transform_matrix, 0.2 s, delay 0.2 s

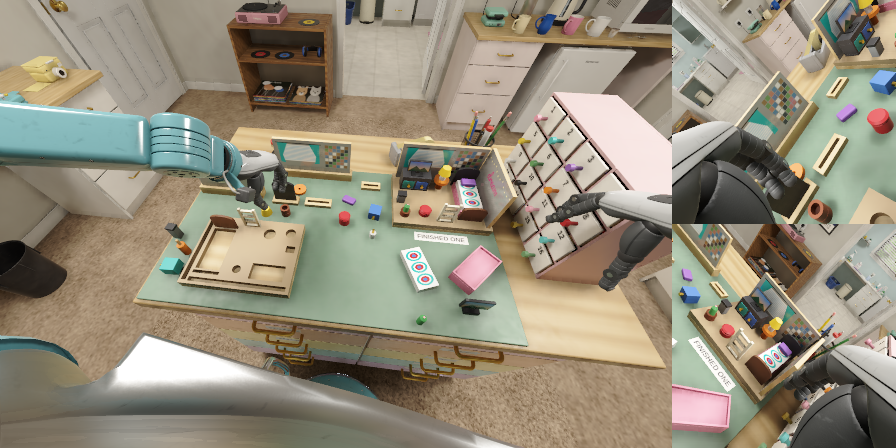R 416 -300 197, 0 0 -100, 94 34 0, 96, tips 15 -12 123, 21 106 124, 4 106 125. L 452 241 132, 3 0 -100, -98 20 -3, 40, tips 15 -19 125, 23 -75 125, 6 -74 125. Base. Head 14 54. Camera 135 18 524, 57 14 -81, 24 -97 0
right matrix: -0.336 0.942 -0.002 0.416 0.942 0.336 0.002 -0.300 0.003 -0.002 -1.000 0.197; gripper: 0.096; thumb: 0.015 -0.012 0.123; index: 0.021 0.106 0.124; middle: 0.004 0.106 0.125
left matrix: -0.199 -0.979 0.032 0.452 -0.980 0.199 -0.004 0.241 -0.002 -0.032 -0.999 0.132; gripper: 0.040; thumb: 0.015 -0.019 0.125; index: 0.023 -0.075 0.125; middle: 0.006 -0.074 0.125
base: 0.000 0.000 0.000
head: 0.246 0.941

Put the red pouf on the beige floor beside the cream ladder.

right matrix: -0.336 0.942 -0.002 0.416 0.942 0.336 0.002 -0.300 0.003 -0.001 -1.000 0.197
left matrix: -0.496 -0.868 0.019 0.475 -0.868 0.496 -0.011 0.185 0.000 -0.022 -1.000 0.133; index: 0.023 -0.075 0.126
